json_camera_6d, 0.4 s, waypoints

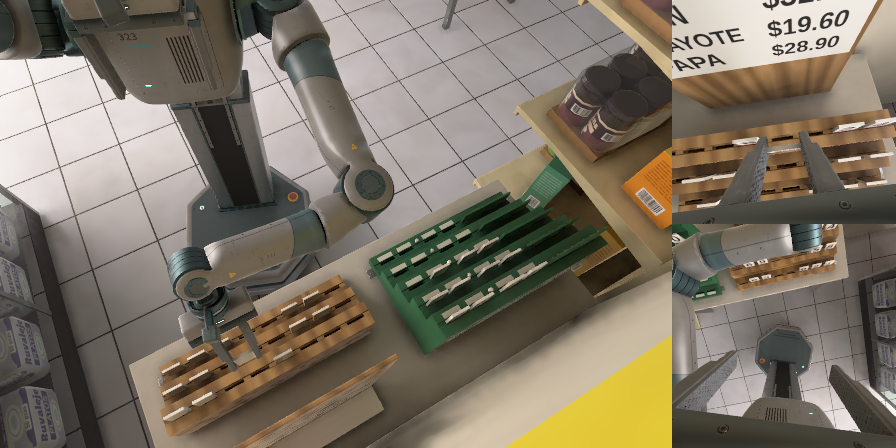R -262 -215 659, -1 43 90, -99 12 -7, 128. L -187 272 878, 19 74 65, -88 42 -22, 43. Base. Camera 1150, 1 -43 -90
{"right": {"position": [-0.262, -0.215, 0.659], "rotation": [0.143, 0.896, -0.421, -0.990, 0.124, -0.073], "gripper": 0.128}, "left": {"position": [-0.187, 0.272, 0.878], "rotation": [0.436, 0.527, -0.729, -0.879, 0.424, -0.218], "gripper": 0.043}, "base": [0.000, 0.000, 0.000]}

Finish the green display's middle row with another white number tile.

{"right": {"position": [-0.260, -0.215, 0.659], "rotation": [0.143, 0.895, -0.422, -0.990, 0.123, -0.074], "gripper": 0.128}, "left": {"position": [-0.043, 0.202, 0.914], "rotation": [0.438, 0.532, -0.725, -0.877, 0.428, -0.216], "gripper": 0.033}, "base": [0.000, 0.000, 0.000]}
